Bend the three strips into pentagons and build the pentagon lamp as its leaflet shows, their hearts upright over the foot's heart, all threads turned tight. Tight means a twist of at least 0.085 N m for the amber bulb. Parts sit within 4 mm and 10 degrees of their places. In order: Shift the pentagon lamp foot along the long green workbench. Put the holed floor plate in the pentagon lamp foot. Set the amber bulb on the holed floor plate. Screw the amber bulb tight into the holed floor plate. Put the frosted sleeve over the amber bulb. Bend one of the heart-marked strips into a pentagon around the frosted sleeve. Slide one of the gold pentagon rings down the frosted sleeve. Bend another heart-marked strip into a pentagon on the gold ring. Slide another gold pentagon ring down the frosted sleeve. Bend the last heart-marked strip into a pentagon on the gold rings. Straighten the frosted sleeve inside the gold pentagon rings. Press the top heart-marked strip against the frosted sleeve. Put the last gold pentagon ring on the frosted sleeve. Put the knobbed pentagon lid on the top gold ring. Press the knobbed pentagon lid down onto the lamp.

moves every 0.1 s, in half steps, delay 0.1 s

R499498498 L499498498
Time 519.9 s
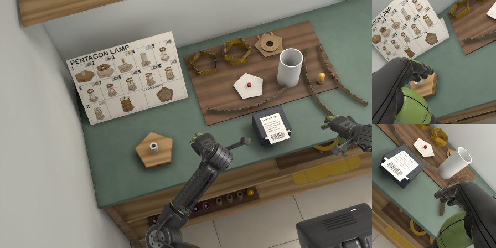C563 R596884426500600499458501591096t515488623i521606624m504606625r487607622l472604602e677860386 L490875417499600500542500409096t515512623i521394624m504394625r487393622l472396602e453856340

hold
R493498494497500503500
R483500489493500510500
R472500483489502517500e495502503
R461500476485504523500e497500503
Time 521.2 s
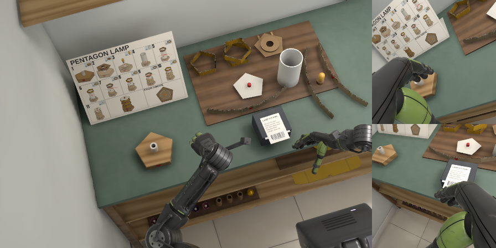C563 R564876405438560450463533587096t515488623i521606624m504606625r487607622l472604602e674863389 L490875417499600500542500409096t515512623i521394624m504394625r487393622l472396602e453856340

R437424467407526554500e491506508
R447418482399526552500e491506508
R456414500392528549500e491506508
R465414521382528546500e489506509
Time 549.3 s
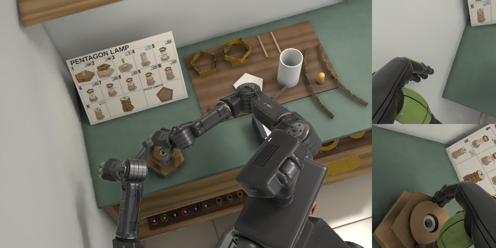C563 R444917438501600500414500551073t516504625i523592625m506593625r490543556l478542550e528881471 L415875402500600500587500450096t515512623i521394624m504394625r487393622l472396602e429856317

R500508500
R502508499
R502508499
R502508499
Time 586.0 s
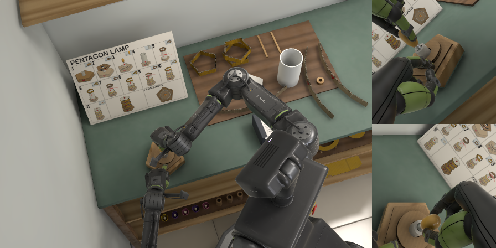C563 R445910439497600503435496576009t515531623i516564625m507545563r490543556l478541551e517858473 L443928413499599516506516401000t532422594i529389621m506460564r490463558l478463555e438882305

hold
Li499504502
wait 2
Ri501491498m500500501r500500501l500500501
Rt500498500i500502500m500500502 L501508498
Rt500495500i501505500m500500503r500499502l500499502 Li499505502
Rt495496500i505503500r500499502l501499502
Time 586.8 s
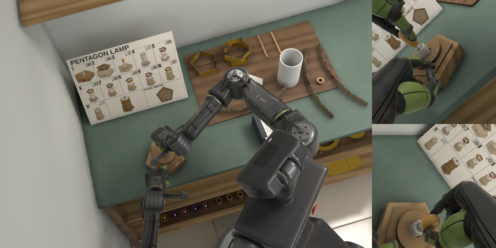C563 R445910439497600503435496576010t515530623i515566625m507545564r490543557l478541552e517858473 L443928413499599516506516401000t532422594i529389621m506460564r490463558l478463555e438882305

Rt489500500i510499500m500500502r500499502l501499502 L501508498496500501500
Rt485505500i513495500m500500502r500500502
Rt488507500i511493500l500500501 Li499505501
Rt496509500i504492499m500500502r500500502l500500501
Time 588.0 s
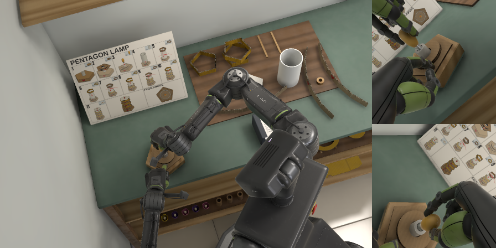C563 R445910439497600503435496576003t505534624i525561625m507545569r490542561l479540556e517858473 L443928413499599516506516401000t532422594i529390621m506460564r490463558l478463555e438882305

Rt512510496i494489496r500500501
Ri495488496
Rt509513496 Li500506502
Rt503499500i498500500
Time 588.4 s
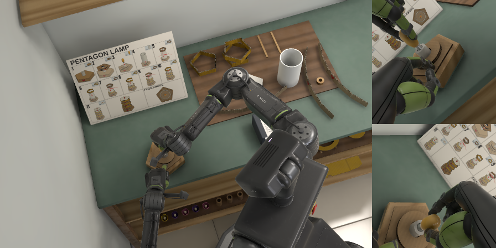C563 R445910439497600503435496576008t514531624i516564625m507545570r490542562l479540556e517858473 L443928413499599516506516401000t532422594i529390621m506460564r490463558l478463555e438882305

Rt501497500i499503500
Rt500495500i499504500
Rt497496499i502503499
Rt491499500i508501500
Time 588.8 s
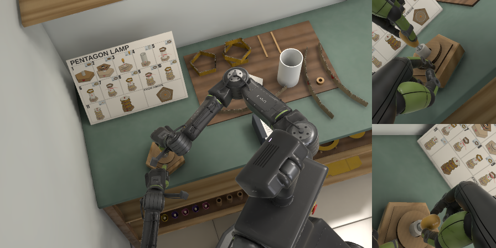C563 R445910439497600503435496576015t516527624i515568625m507545570r490542562l479540556e517858473 L443928413499599516506516401000t532422594i529390621m506460564r490463558l478463555e438882305

R502500501t486504500i514497500
Rt485507500i514493500
Rt492508499i508492499
Rt501510499i500490498
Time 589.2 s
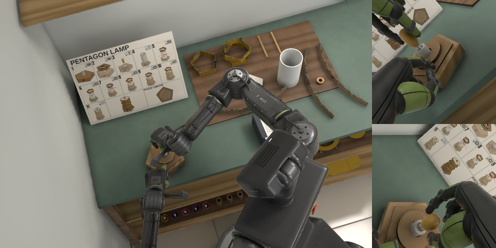C563 R445910439497600503435496576006t500532624i531562625m507545570r490542562l479540556e517858473 L443928413499599516506516401000t532422594i529390621m506460564r490463558l478463555e438882305

Rt508512499i494488498
Rt510512499i493488497
Rt510507500i495492498
Rt510507499i495493497
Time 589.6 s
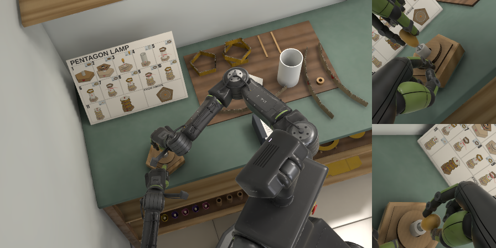C563 R445910439497600503435496576000t502537624i527558625m507545570r490542562l479540556e517858473 L443928413499599516506516401000t532422594i529390621m506460564r490463558l478463555e438882305

Rt512507498 Li499506503
Rt512508497i494492496
Rt512509497i494491496
Rt512510496i494490496 Li499507502
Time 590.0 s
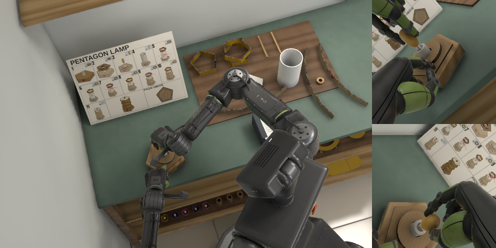C563 R445910439497600503435496576005t506533624i524561625m507545570r490542562l479540556e517858473 L443928413499599516506516401000t532422594i529390622m506460564r490463558l478463555e438882305

Rt511511496i494489496 Li499508502
Rt510512496 Li499507502
Li499506502
Rt503498500i499502500
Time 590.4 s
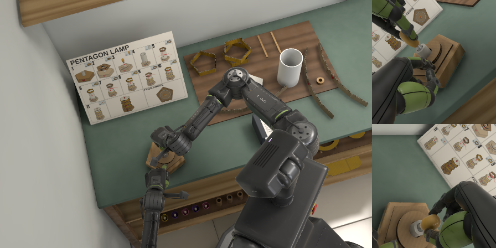C563 R445910439497600503435496576009t515531624i515564625m507545570r490542562l479540556e517858473 L443928413499599516506516401000t532422594i529391622m506460564r490463558l478463555e438882305

Rt501495500i499505500
Rt499495500i500504500 L501508496i499505501
Rt494497500i506502500
Rt488502500i512498500
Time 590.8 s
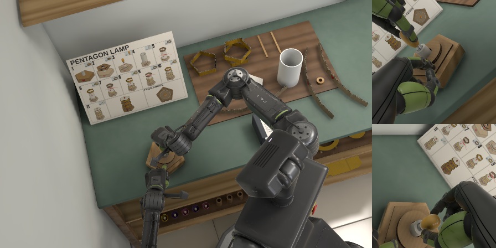C563 R445910439497600503435496576015t516526624i515568625m507545570r490542562l479540556e517858473 L443928413499599516506516401000t532422594i529390621m506460564r490463558l478463555e438882305

Rt484507500i514494500
Rt488509499i510493499 Li499506502
Rt497509499i503492499 Li499507502
Rt506511499i497489498 Li499507503
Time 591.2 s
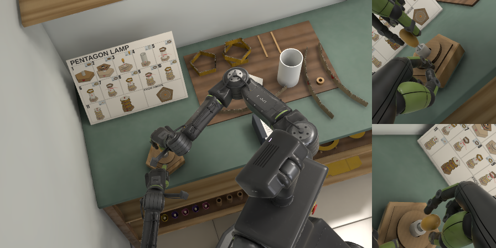C563 R445910439497600503435496576006t500533624i530562625m507545570r490542562l479540556e517858473 L443928413499599516506516401000t532422594i528390621m506460564r490463558l478463555e438882305

Rt510512498i494487497
Rt511508499i495491497
Rt510507499i494492497 Li500506502
Rt511507499
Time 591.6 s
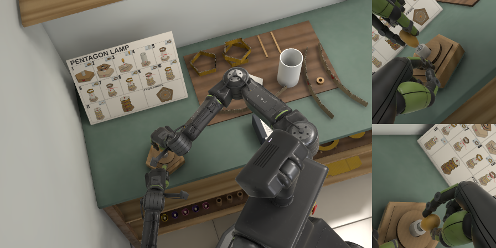C563 R445910439497600503435496576000t503536624i528558625m507545570r490542562l479540556e517858473 L443928413499599516506516401000t532422594i528390622m506460564r490463558l478463555e438882305

Rt511508497i494492496
Rt512509497i494492496
Rt512510496i494491496
Rt512511496i494490496
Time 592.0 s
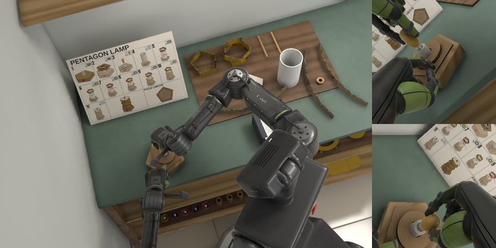C563 R445910439497600503435496576006t508533624i523562625m507545570r490542562l479540556e517858473 L443928413499599516506516401000t532422594i529390621m506460564r490463558l478463555e438882305

hold
Rt509513495i498488496
Rt503499500i498501500
R501498498t502496500i498504500
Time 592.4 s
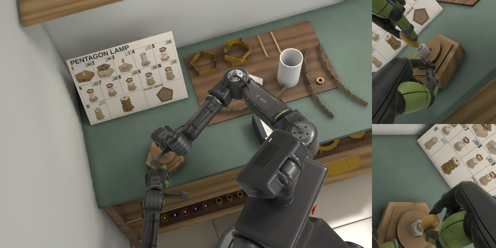C563 R445910439498600503435496576009t515531624i516564625m507545570r490542562l479540556e517858473 L443928413499599516506516401000t532422594i529391621m506460564r490463558l478463555e438882305

Rt501495500i499505500 Li500505502
Rt497497500i503503500
Rt490500500i509500500
Rt485505500i514495500
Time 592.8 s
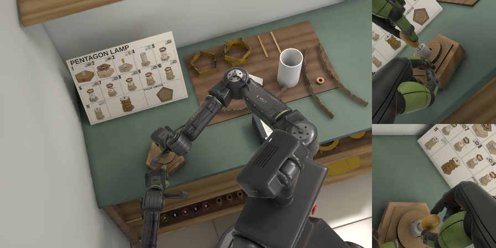C563 R445910439497600503435496576015t515526624i517568625m507545570r490542562l479540556e517858473 L443928413499599516506516401000t532422594i529390621m506460564r490463558l478463555e438882305

Rt486508500i513493500
Rt493509499i506492499
Rt502511499i498490498
Rt509512498i494488497
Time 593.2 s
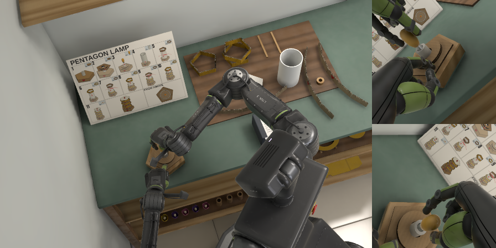C563 R445910439497600503435496576003t500534624i530561625m507545570r490542562l479540556e517858473 L443928413499599516506516401000t532422594i529390621m506460564r490463558l478463555e438882305

Rt511508499i494491497
Rt511507499
Rt511507499
Rt511508498i495492497 Li499506502
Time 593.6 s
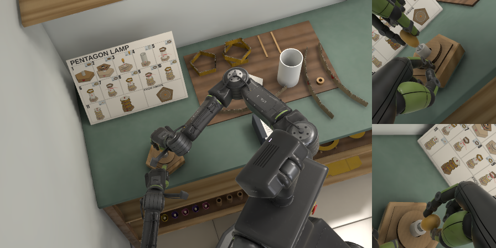C563 R445910439497600503435496576001t503535624i527559625m507545570r490542562l479540556e517858473 L443928413499599516506516401000t532422594i529390621m506460564r490463558l478463555e438882305

Rt511508497i494492496
Rt512509496i493491496
Rt512510496i494490496
Rt511512496i495489496
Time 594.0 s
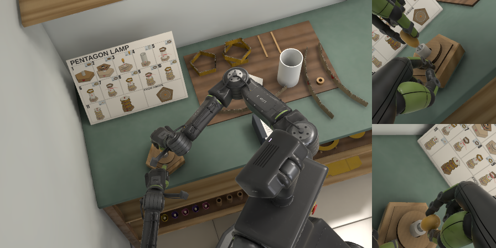C563 R445910439497600503435496576007t509532624i521562625m507545570r490542562l479540556e517858473 L443928413499599516506516401000t532422594i529390621m506460564r490463558l478463555e438882305

Rt509513496
Rt504500500i497501500 Li499505502
Rt503498500i499503500
Rt501495500i499505500
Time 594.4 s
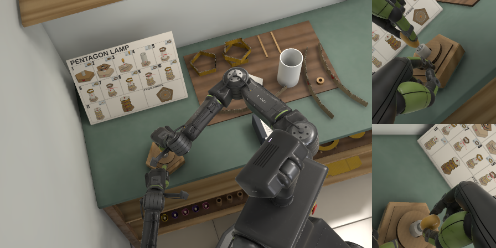C563 R445910439497600503435496576010t515530624i515565625m507545570r490542562l479540556e517858473 L443928413499599516506516401000t532422594i529390621m506460564r490463558l478463555e438882305

Rt499496500i501503500
R502500501t492498500i506501500
Rt486503500i512497500
Rt485507500i515494500
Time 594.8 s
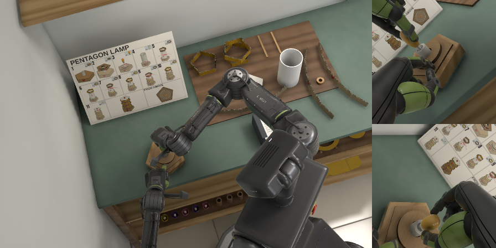C563 R445910439497600503435496576015t512526624i519568625m507545570r490542562l479540556e517858473 L443928413499599516506516401000t532422594i529390621m506460564r490463558l478463555e438882305

Rt490509499i510492499
Rt499510499i502491499
Rt507512498i495488497
Rt510512498i493488496
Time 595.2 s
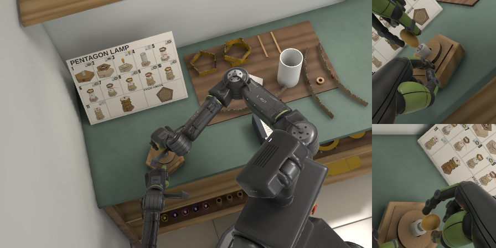C563 R445910439497600503435496576001t501536623i530559625m507545570r490542562l479540556e517858473 L443928413499599516506516401000t532422594i529390621m506460564r490463558l478463555e438882305

Rt511507499i495492497
Ri495492497
Rt511507499i495492497 Li500506501
Rt512507498i494492497
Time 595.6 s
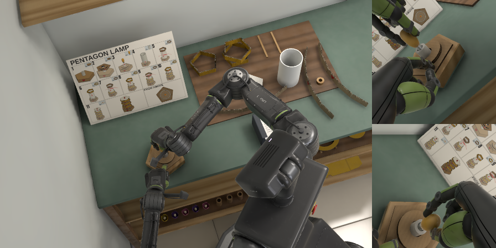C563 R445910439497600503435496576001t504536624i527559625m507545570r490542562l479540556e517858473 L443928413499599516506516401000t532422594i529390621m506460564r490463558l478463555e438882305

Rt512508497i493492496
Rt512510496i493491496 Li500507502
Rt511511496i494490496 Li500506502
Rt510512496
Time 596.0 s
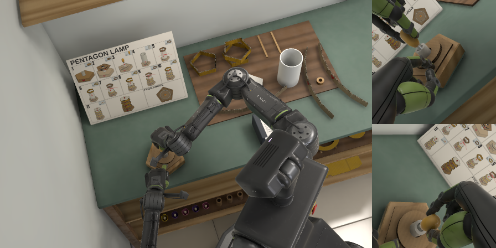C563 R445910439497600503435496576008t511531624i518563625m507545570r490542562l479540556e517858473 L443928413499599516506516401000t532422594i529390621m506460564r490463558l478463555e438882305

hold
Rt503499500i499501500 Li499506503
R501498498t502496499i499504500 L503508497
Rt500495500i499505500 Li499507503
